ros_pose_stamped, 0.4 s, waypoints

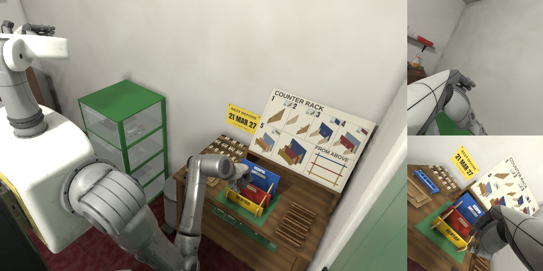R 553 -313 171, 11 -29 -95, 99 0 11, 13, tips 16 36 134, 26 65 136, 7 65 135, -11 44 71. L 386 491 597, 90 -25 -35, -34 -91 -23, 104, tips 9 10 133, 25 -112 135, 6 -113 135, -11 -113 131. Base. Camera -112 -583 947, 66 45 -61, 60 -80 5
right_pose: {position: {x: 0.5532, y: -0.3132, z: 0.1709}, orientation: {x: 0.702, y: 0.695, z: -0.063, w: 0.140}}
right_gripper: {position: 0.0131}
right_thumb: {thumb_x: 0.0161, thumb_y: 0.0357, thumb_z: 0.1342}
right_index: {index_x: 0.0258, index_y: 0.0650, index_z: 0.1357}
right_middle: {middle_x: 0.0069, middle_y: 0.0651, middle_z: 0.1353}
right_ring: {ring_x: -0.0107, ring_y: 0.0436, ring_z: 0.0715}
left_pose: {position: {x: 0.3864, y: 0.4909, z: 0.5970}, orientation: {x: 0.792, y: -0.211, z: 0.572, w: 0.007}}
left_gripper: {position: 0.1037}
left_thumb: {thumb_x: 0.0088, thumb_y: 0.0099, thumb_z: 0.1331}
left_index: {index_x: 0.0249, index_y: -0.1125, index_z: 0.1348}
left_middle: {middle_x: 0.0065, middle_y: -0.1125, middle_z: 0.1353}
left_ring: {ring_x: -0.0114, ring_y: -0.1133, ring_z: 0.1313}
base: {forward: 0.0000, left: 0.0000, turn_left: 0.000}

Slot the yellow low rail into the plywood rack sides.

finished: true
